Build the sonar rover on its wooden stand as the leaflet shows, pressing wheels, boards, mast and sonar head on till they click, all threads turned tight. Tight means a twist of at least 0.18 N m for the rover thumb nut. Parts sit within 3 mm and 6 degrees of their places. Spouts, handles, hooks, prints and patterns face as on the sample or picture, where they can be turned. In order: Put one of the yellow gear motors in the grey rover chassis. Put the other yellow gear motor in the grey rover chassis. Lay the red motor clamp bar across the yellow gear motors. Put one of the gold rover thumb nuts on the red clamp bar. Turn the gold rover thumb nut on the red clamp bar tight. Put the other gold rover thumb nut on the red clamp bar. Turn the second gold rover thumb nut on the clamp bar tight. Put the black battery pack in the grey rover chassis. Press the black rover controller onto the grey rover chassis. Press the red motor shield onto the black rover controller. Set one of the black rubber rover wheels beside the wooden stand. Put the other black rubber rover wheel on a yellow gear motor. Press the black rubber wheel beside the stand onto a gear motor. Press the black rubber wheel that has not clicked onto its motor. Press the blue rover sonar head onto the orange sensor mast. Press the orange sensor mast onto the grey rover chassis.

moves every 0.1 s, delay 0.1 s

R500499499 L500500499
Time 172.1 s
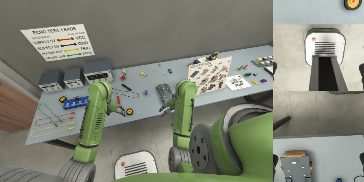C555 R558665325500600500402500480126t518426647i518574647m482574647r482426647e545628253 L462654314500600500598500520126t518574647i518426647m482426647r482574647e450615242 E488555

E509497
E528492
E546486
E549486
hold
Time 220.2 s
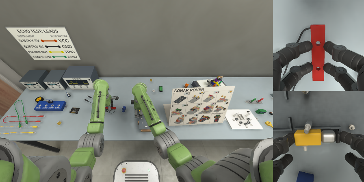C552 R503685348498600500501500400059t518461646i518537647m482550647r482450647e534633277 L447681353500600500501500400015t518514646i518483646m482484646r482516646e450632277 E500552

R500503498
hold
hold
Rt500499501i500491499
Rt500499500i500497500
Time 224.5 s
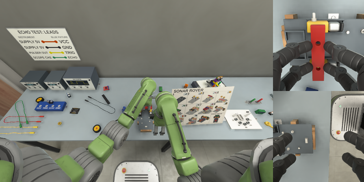C552 R530656309500600500501500400074t518455646i518545647m482545647r482455647e550622240 L517677351501600500498500400015t518514646i518483646m482484646r482516646e476623286 E500552

L499499499
hold
hold
L498502499
L498504499
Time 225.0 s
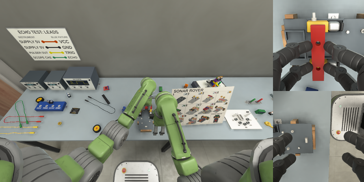C552 R529656309500600500501500400074t518455646i518545647m482545647r482455647e550622241 L517677352501600500498500400015t518514646i518483646m482484646r482516646e476623286 E500552

L498504499
L499502499
L499503499
L499504499
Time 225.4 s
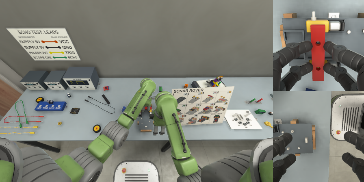C552 R529656309500600500501500400074t518455646i518545647m482545647r482455647e550622241 L516679351501600500498500400015t518514646i518483646m482484646r482516646e476624286 E500552

L499504499
L499505499
L499506499
L500506499
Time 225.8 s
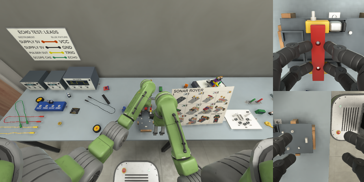C552 R529656309500600500501500400074t518455646i518545647m482545647r482455647e550622241 L516681351501600500498500400015t518514646i518483646m482484646r482516646e475624285 E500552

L500505499
L499505499
L499503499
hold
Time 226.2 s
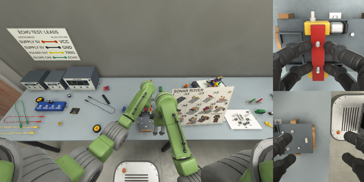C552 R529656310500600500501500400074t518455646i518545647m482545647r482455647e550622241 L516683352501600500498500400015t518514646i518483646m482484646r482516646e475625285 E500552

hold
Lt500496499i500505498m500504499r500496499
Lt500501500i500501500m500501500r500499500
Li500499500m500499500r500501500
Lt500502500i500498500m500498500r500502500
Lt500502500i500498500m500498500r500502500
Lt500503500i500497500m500497500r500503500
Lt500506500i500495500m500495500r500505500
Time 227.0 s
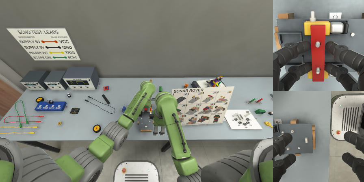C552 R529656309500600500501500400074t518455646i518545647m482545647r482455647e550622241 L516684351501600500498500400022t518518647i518480646m482481646r482519646e475625285 E500552

Li500497500m500496500r500504500
hold
hold
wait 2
L500492499
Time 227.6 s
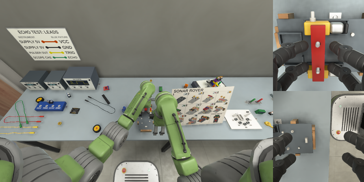C552 R529656309500600500501500400074t518455646i518545647m482545647r482455647e550622241 L516684351501600500498500400030t518523647i518477646m482477646r482523646e475625285 E500552

L499485499
L495479498500495500500
L490478496500488500500
L482480494500483500500
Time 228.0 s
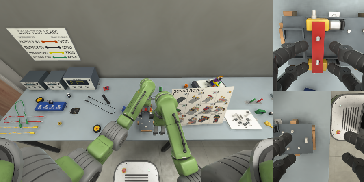C552 R529656309500600500501500400074t518455646i518545647m482545647r482455647e550622240 L515676351501600501505501400030t518523647i518477646m482477646r482523646e474623284 E500552

L473484492499481500500
L463488490499481500500
L457491490499481500500
L450495491499481500500
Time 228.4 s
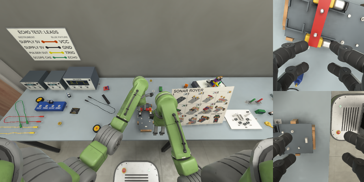C552 R529656309500600500501500400074t518455646i518545647m482545647r482455647e550622241 L501671348502600501532500405030t518523647i518477646m482477646r482523646e467624279 E500552

L446497492499481501500e477505485
L443499493499482501500e478507485
L442500494500483501500
L442502494500484501500
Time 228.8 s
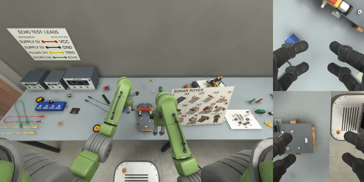C552 R529656310500600500501500400074t518455646i518545647m482545647r482455647e550622241 L478670345502600500555499417030t518523647i518477646m482477646r482523646e458626272 E500552

L442503495500485501500
L442504495499486501500
L442504495499486501500
L443504495500486501500e486505495
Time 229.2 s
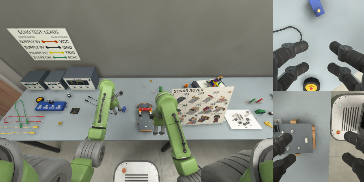C552 R529656310500600500501500400074t518455646i518545647m482545647r482455647e550622241 L455672343502600500571499430030t518523647i518477646m482477646r482523646e451627268 E500552

L444504495500487501500e487506497
Re500499500 L443505494500487501500e487505499
L443504494500487501500
L443505494500487501500
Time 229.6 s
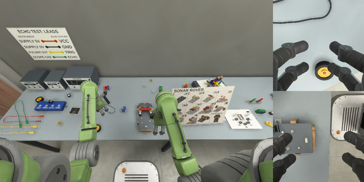C552 R529655310500600500501500400074t518455646i518545647m482545647r482455647e550621241 L431673341501600500583499445030t518523647i518477646m482477646r482523646e446628267 E500552

L443505494500487501500
L443505493500487501500
L444505492500486501500
L444505491500486501500
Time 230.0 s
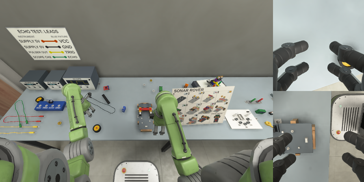C552 R529655310500600500501500400074t518455646i518545647m482545647r482455647e550621241 L408675338501600500592499462030t518523647i518477646m482477646r482523646e439627270 E500552

L444505491500486501500
L444505490500487501500
L444504489500487501500
L444504489500487502500
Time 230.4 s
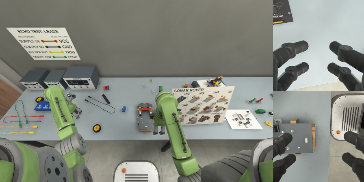C552 R529655310500600500501500400074t518455646i518545647m482545647r482455647e550621241 L387678335502600500598498478030t518523647i518477646m482477646r482523646e432626272 E500552

L445504489500488502500
L448504488501490501500
L451504489501491501500
L461503491500493501500
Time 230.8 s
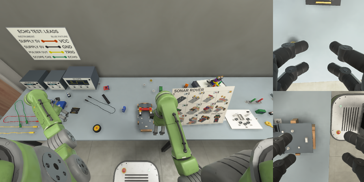C552 R530655310500600500501500400074t518455646i518545647m482545647r482455647e551621241 L362680329501600500600499496030t518523647i518477646m482477646r482523646e417622276 E500552

L474501494500495501500
L487499497
hold
hold
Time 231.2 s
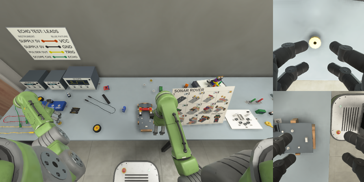C552 R530655310500600500501500400074t518455646i518545647m482545647r482455647e551621241 L355681328501600500600499500030t518523647i518477646m482477646r482523646e413620277 E500552

hold
hold
L501500499
L500503499
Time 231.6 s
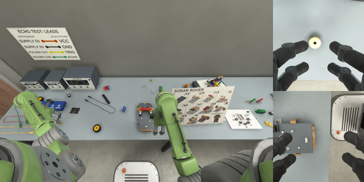C552 R530655310500600500501500400074t518455646i518545647m482545647r482455647e551621241 L355681328501600500600499500030t518523647i518477646m482477646r482523646e413620277 E500552

L498509499
L496516499
L496523499500500501500
L498524500
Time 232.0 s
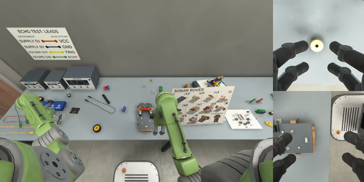C552 R530655310500600500501500400074t518455646i518545647m482545647r482455647e551621241 L353687328501600500600499500030t518523647i518477646m482477646r482523646e411621278 E500552

L500522500
L501517499
L500512499
L500506499
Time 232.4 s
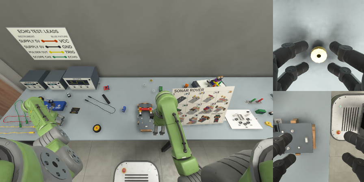C552 R530655310500600500501500400074t518455646i518545647m482545647r482455647e551621241 L353695328500600500600500500030t518523647i518477646m482477646r482523646e411623278 E500552

L501502499
hold
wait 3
L502499499
hold
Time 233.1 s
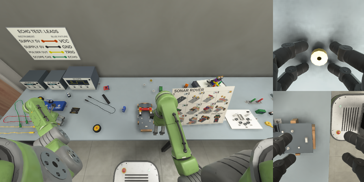C552 R530655310500600500501500400074t518455646i518545647m482545647r482455647e551621241 L353696328500600500600500500030t518523647i518477646m482477646r482523646e411623278 E500552

L502498499
hold
hold
Lt500497500i500503500m500502500r500498500
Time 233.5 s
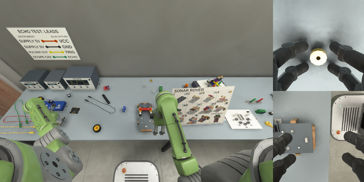C552 R530655310500600500501500400074t518455646i518545647m482545647r482455647e551621241 L353696328500600500600500500029t518523647i518477646m482477646r482523646e411623278 E500552

Lt500494500i500505500m500504500r500496500
Lm500504500
Lt500494500i500505500m500504500r500496500
Lt500494500i500505500m500504500r500496500
Lt500494500i500505500m500504500r500496500
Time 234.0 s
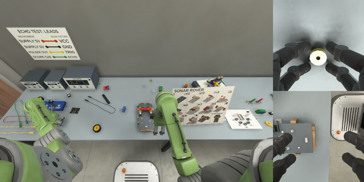C552 R530655310500600500501500400074t518455646i518545647m482545647r482455647e551621241 L353696328500600500600500500017t518516647i518483647m482482646r482518646e411623278 E500552

Lt500494500i500505500m500504500r500496500
Lt500494500i500505500m500504500r500496500
Lt500494500i500505500m500504500r500496500
Lt500495500i500505500m500504500r500496500
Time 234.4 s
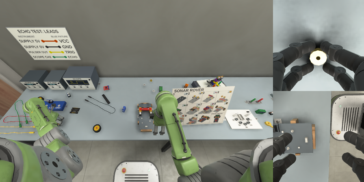C552 R530655310500600500501500400074t518455646i518545647m482545647r482455647e551621241 L353696328500600500600500500003t518508647i518489647m482486646r482514646e411623278 E500552

Li500505500m500504500r500496500
Li500505500m500504500r500496500
Lm500505500r500496500
Lm500505500r500495500
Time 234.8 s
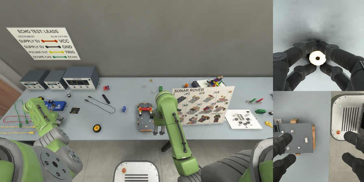C552 R530655310500600500501500400074t518455646i518545647m482545647r482455647e551621241 L353696328500600500600500500000t518506648i518492648m482491647r482509646e411623278 E500552

Lt500498499m500502500r500498500
Lt500494498i500509497m500505498r500495498
Lt500494497i500510496m500506497r500494497
R502499501 L501498500i500509496r500495497
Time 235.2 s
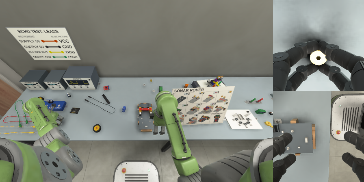C552 R530655310500600500501500400074t518455646i518545647m482545647r482455647e551621241 L353696328500600500600500500000t518505648i518493648m482493647r482507646e411623278 E500552

R506498508 L501492500
R510495518 L502484500t500494497i500510495m500506497r500494497
R516492531 L509478500i500510496
R521490541 L518474502r500494498
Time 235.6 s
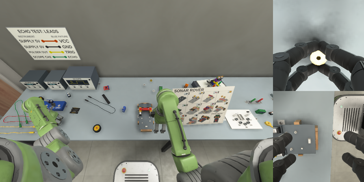C552 R532654315500600500501500400074t518455646i518545647m482545647r482455647e549619247 L354692328500600500600500500000t519505647i518494647m482494646r482506646e413623278 E500552

R521487548 L533475503t500493497i500510496
R518485551 L544476505t500492497i500511495m500507497r500493497
R513482552 L552481506500499499500t500492496i500512494m500508496r500492496
R509479551501500499500 L555483507t500491496m500509496r500491496
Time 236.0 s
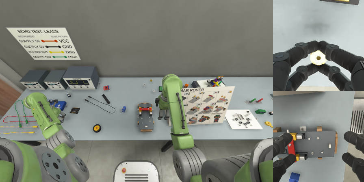C552 R540649335500600499501499400074t518455646i518545647m482545647r482455647e548613266 L368682330499600500600501500000t519505647i518494647m482494646r482506646e423624274 E500552

R509473548 L556486507
R512468543 L556488507
R519465535 L556489507
R524466527 L556490507500499499500
